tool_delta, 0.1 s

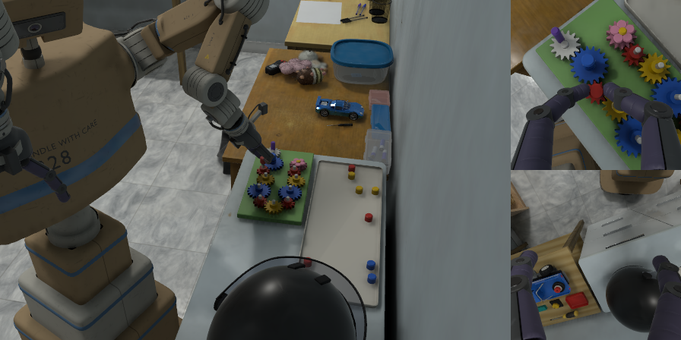R -326 499 546, 0 100 0, 56 0 83, 126, tips 0 -74 146, 0 74 147. L 17 789 1104, 40 85 35, 66 0 -75, 13, tips 0 16 145, 0 -13 146. Base. Camera 856, 0 60 80, 100 0 0

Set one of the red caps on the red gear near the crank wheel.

R500500500500500500500 L499499501500500500488t500491497i500512495 B500500500
